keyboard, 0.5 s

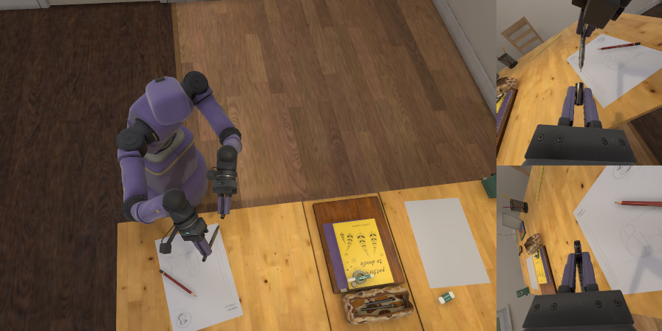R -55 1009 217, 47 64 -61, -75 65 11, 10. L -7 1042 348, -3 26 -96, -84 52 17, 13. Camera 1140, 6 90 44, 100 -7 0

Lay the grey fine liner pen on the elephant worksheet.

R> a12 f21 s8 i2 q10 j10 x10 L> a3 f4 s4 i2 j1 x13
